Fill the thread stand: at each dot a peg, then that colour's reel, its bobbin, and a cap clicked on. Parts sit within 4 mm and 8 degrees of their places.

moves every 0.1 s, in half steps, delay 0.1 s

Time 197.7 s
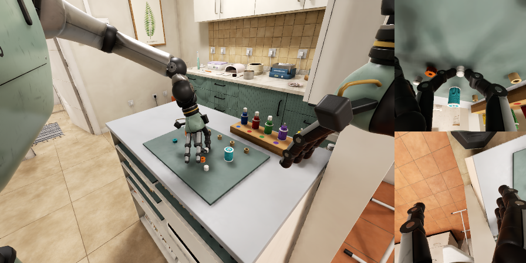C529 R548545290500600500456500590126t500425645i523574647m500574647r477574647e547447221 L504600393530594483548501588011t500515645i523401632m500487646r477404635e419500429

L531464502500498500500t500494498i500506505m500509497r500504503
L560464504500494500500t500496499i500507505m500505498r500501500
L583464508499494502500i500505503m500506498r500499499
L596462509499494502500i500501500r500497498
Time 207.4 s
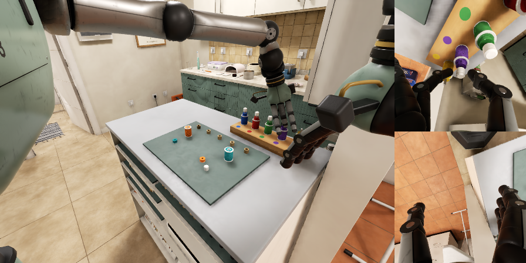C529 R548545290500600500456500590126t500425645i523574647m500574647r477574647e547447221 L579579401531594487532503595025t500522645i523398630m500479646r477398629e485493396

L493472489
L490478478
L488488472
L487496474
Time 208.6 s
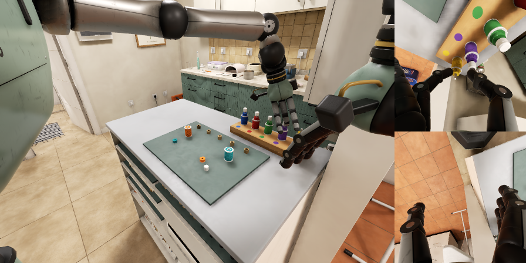C529 R548545290500600500456500590126t500425645i523574647m500574647r477574647e547447221 L577574395531594487532502595024t500521644i523398630m500479646r477398629e482492400

L496502500
L496494500
L496488502t500503501
L501488510t500501501
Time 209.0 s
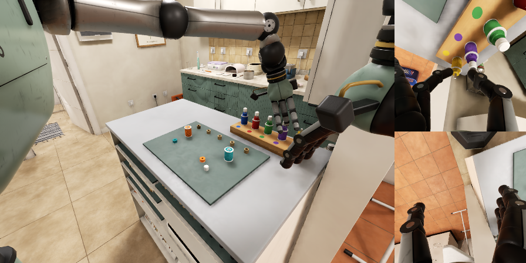C529 R548545290500600500456500590126t500425645i523574647m500574647r477574647e547447221 L577574395531594487532502595025t500523645i523398630m500479646r477398629e482492400

L502496520
L502512524t500499500
L503522523t500497499m500501500
L499524513t500494499m500504500
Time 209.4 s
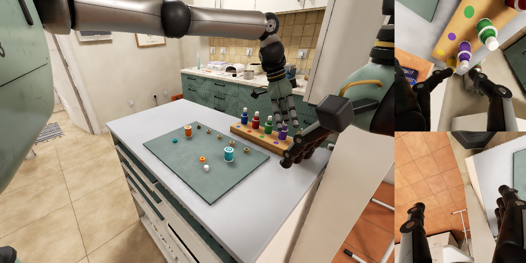C529 R548545290500600500456500590126t500425645i523574647m500574647r477574647e547447221 L579575399531594487532503595026t500523645i523398630m500479646r477398629e484491398

L498520503
L497510498t500495500m500504500
L495502497t500496500m500505500
L494500499t500496500
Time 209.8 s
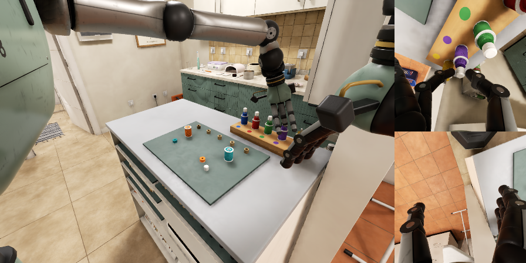C529 R548545290500600500456500590126t500425645i523574647m500574647r477574647e547447221 L579579401531594487532503595018t500518645i523398630m500483646r477398629e485493396

Lt500496500m500505500
Lt500499500m500502500
L497496498t500497498i500501500m500507497r500502502
L497494498t500494497i500504503m500511495r500506505
L497490498t500492497i500507506m500513495
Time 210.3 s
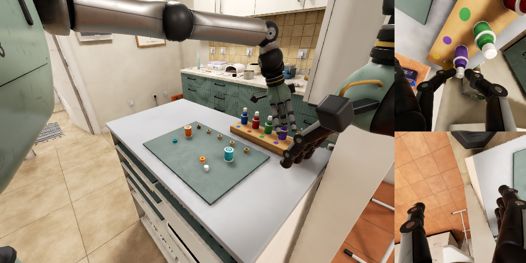C529 R548545290500600500456500590126t500425645i523574647m500574647r477574647e547447221 L579579401531594487532503595013t500516645i523399630m500486647r477398629e485493396

Li500506505r500506505
L494494499i500505503r500506505
Lt500492497i500504503r500507505
Li500503502r500507505
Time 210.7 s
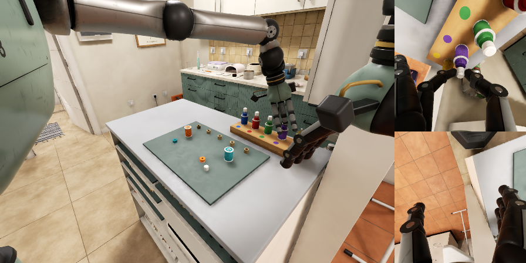C529 R548545290500600500456500590126t500425645i523574647m500574647r477574647e547447221 L579578401531594487532503595011t500515644i523407637m500487646r477404634e485493396

Li500505503r500507504
L497502498i500503502r500507504
L497504498t500494498m500509497r500504502
L495504497t500498499i500498499m500503499r500498499
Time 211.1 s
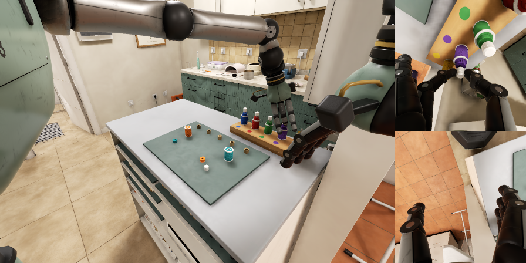C529 R548545290500600500456500590126t500425645i523574647m500574647r477574647e547447221 L579578401531594487532503595011t500515644i523413641m500487646r477413641e485493396

L494502499t500501500i500498499m500499500r500495498
hold
Lt500501500
Lt500501500m500499500
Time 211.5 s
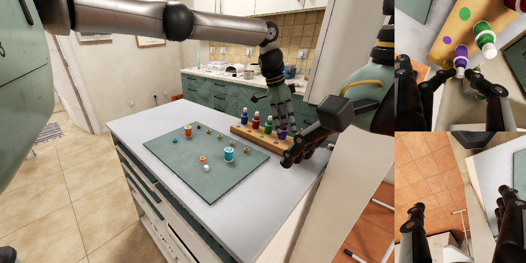C529 R548545290500600500456500590126t500425645i523574647m500574647r477574647e547447221 L579579401531594487532503595013t500516645i523410640m500485647r477410639e485493396

Lt500503500m500497500
Lt500506500i500496497m500493500r500496497
L495494497i500492494m500495500r500494495
L495482497i500492494r500493495
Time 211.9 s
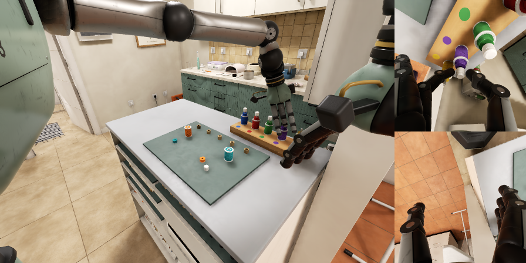C529 R548545290500600500456500590126t500425645i523574647m500574647r477574647e547447221 L579579401531594487532503595021t500520645i523409639m500481647r477408638e485493396

L490470497i500494496r500492493
L470468488i500496496r500493494
L447474476i500495496
L420492466i500494495e429508568
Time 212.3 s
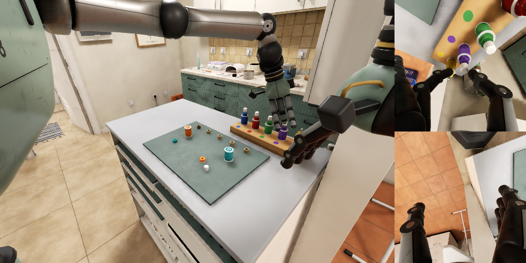C529 R548545290500600500456500590126t500425645i523574647m500574647r477574647e547447221 L577574399531594487532502595026t500523645i523403634m500479647r477401632e482492401

L406508458e419512564
L400518454500500500500r500499499e421524554
L401520452e428528542
L401522452e432522535
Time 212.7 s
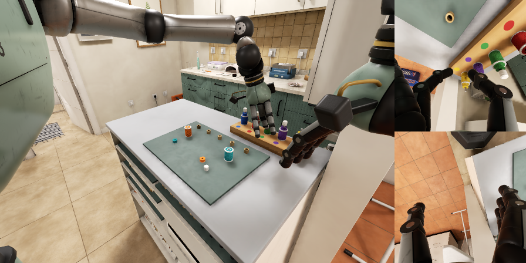C529 R548545290500600500456500590126t500425645i523574647m500574647r477574647e547447221 L555575390532594488532502595026t500523645i523397629m500479647r477398629e464495416

L404522454e435516530
L402524453500502500500e437514526
L402524453
L401522455500500500500
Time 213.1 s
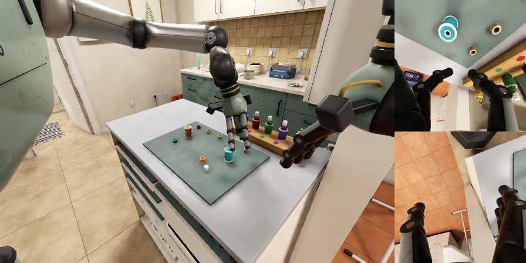C529 R548545290500600500456500590126t500425645i523574647m500574647r477574647e547447221 L535580381532594488532501595026t500523645i523397629m500479647r477398629e449498423

L401524455
L404528454
L407532456500500500500
L423536465
